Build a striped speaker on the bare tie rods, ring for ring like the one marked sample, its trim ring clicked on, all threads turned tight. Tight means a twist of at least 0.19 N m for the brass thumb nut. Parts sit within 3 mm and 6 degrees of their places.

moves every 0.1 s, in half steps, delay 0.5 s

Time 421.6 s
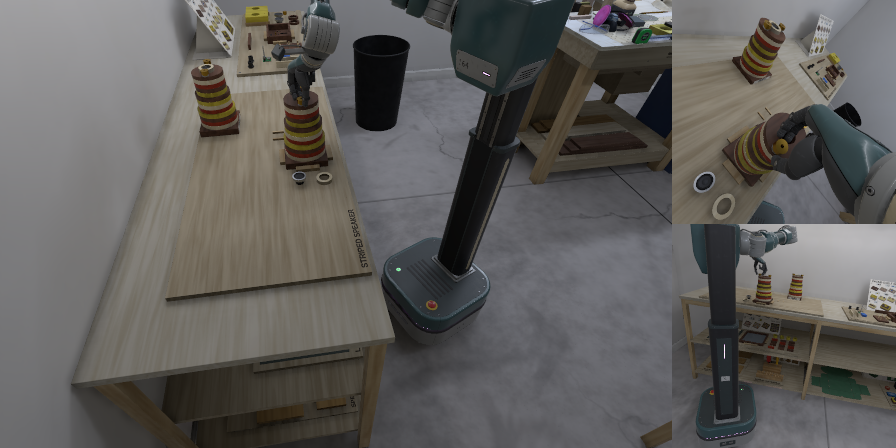C545 R475622494500600500448500586029t515524624i524569625m506569625r490541562l479540557e495553551

Rt500504500i500497500m500496500
Rt500499500i500497500m500496500
R502500498500500500500i500496500
Rt501506499i500498500
R504500499500502500500t502522493i499492497m500492496r500500498l500501498
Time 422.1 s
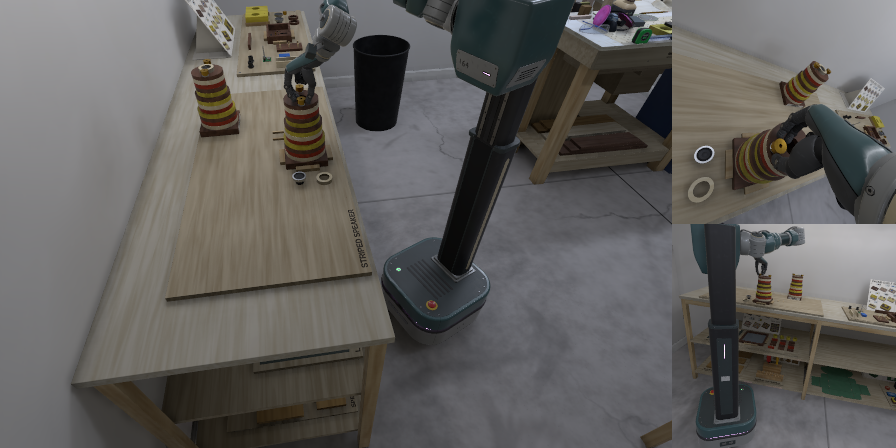C545 R475622495500600500408500540024t515527624i524566625m506566625r490540566l479539560e500555565

R504500499500512500500t504535486i498486494m499486493r500500497l500500497e497492493
R502498498500522502500t504537483i497483493m499483491l501500497
R502498498500534502500i497482493r500500497l501500497
R502498498500544500500m500483492r500500497
R502498500500550500500t507533485i497483494l500500498
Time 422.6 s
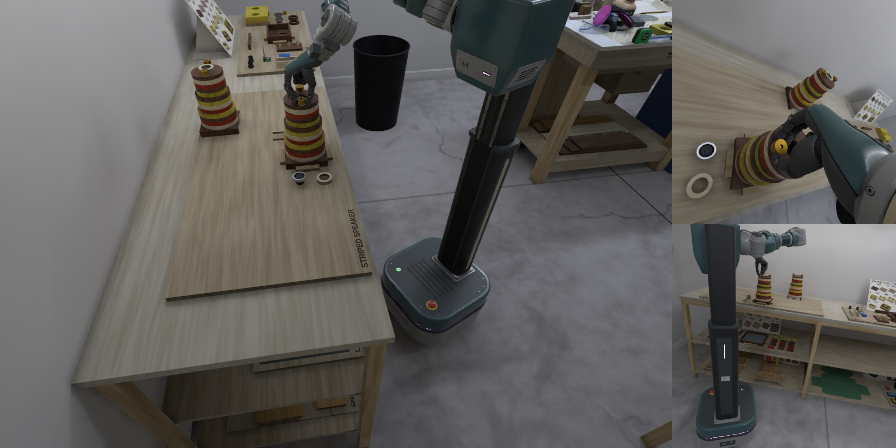C545 R475622495500600501406500535020t515528624i524563625m506562625r490540566l479539560e501555566

R502498500500550500500t509531487i497485495m500485493r500500497l500500498e487492464
R504498501500550500500t510528489i497487496m500486494l500500498
R504498499500548502500t511525491i497489496m499488495r500501497l500501498
R502498498500540500500t512521493i497491497m499491496l500501498
R502498498500530500500t513518494i498493497m499492496
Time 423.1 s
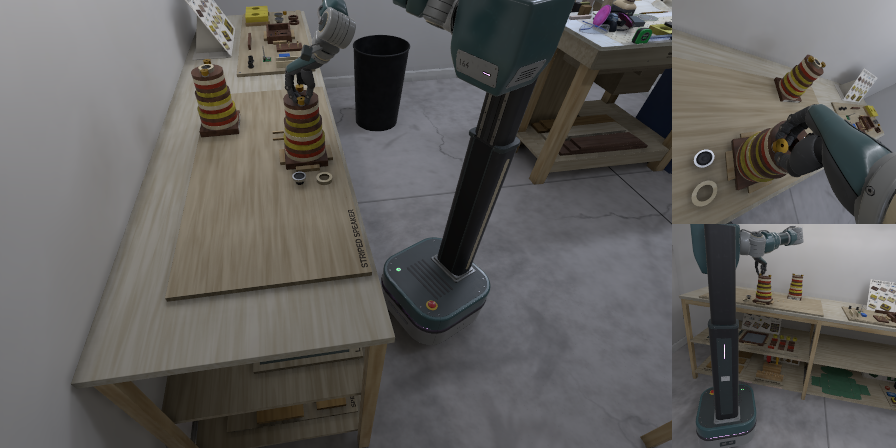C545 R475623495500600500417500556015t511532623i524562624m505561624r490540562l479539556e498553560

R504498499500516500500t514516495i498493498m500492497r499501498l500501499
Rt514515495m500493497l500501499
R502498498500502500500t514517495i498491497m500492497r499501499
Rt513519494i498489496m500491496r500502499
Rt510515495i498491497m500493497r500501500
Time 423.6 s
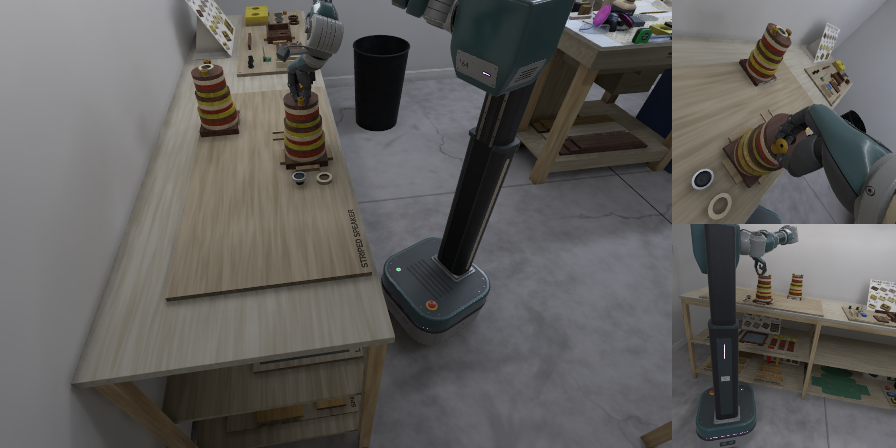C545 R475623495500600500448500585014t508532623i524562625m506561624r491541558l479540553e495553551

Rt503505499i499497499m500498499
Rt500499500i500501500m500501500r500499500
Rt500499500i500502500m500502500r500499500
Rt501498500i500503500m500502500
Rt501498500i500503500m500502500
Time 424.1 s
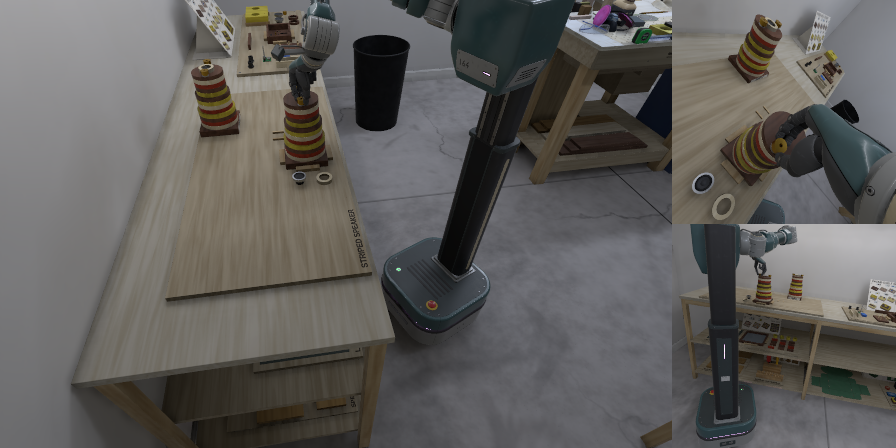C545 R476623495500600501454500589015t511532623i524563625m506560624r490542556l478541551e495553549

Rt502495500i500505500m500505500r500499502l500499501
Rt503495500i500503500m500506500
Rt504497500r500499506l501498505
Rt503499501r500499504l501499504
Rm501501501
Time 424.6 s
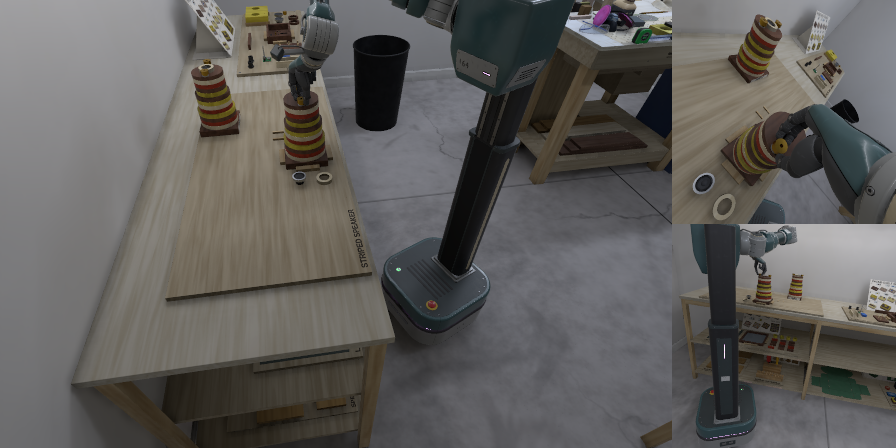C545 R476622495500600500454500589020t509529624i524565625m506563625r490542556l478541551e495553549

Rr500500502l500500502
R504498501500496500500t501500500r500500502
R502498500500480500500r500500502l500500502
R502498498500458500500r500500502l500500502
R502498498500436500500r500500502e516496545
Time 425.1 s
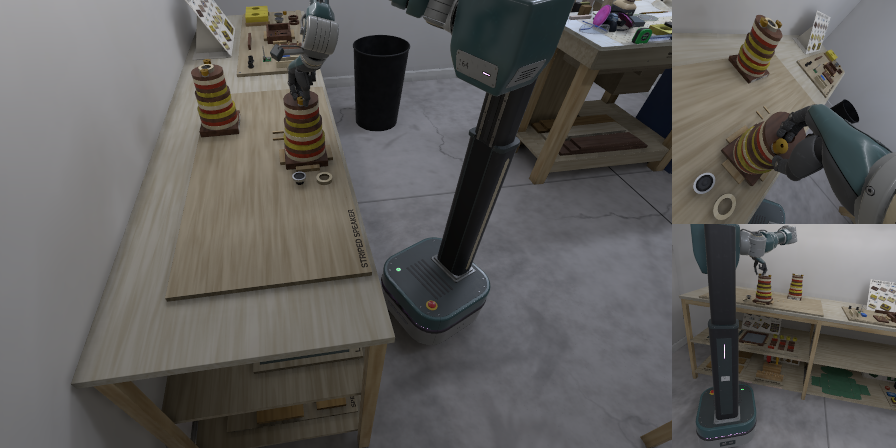C545 R475622495500600500454500589030t514524624i524569625m506569625r490540561l479539555e495553549

R504498501500422500500t500503500i499498500m500496500r500500502l501500502
R504498501502426500500t500505500i499496500m500494500
R504498503502444500500
R502500498500470500500t500504500i500496500m500494499
Rt500499500i500496501m500496500
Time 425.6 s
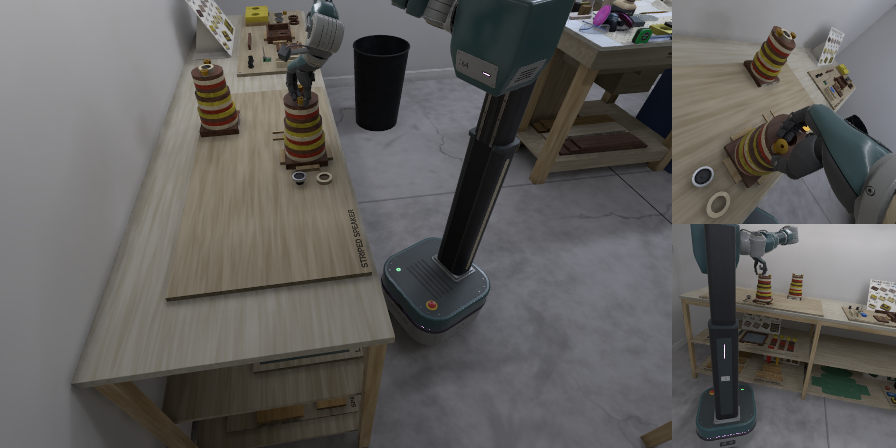C545 R475622495501600500437500578030t515524624i524569625m507570626r490540564l478539558e496553552

R502500498500498502500t500499500i500496500
Rt501507498i500498499m499497499
Rt502523493i499493497m499491496r500501498l500500498
R504500499498502500500t504535486i498487495m499486493r500500497
R502500498500510500500t503532487i498486495l500500497
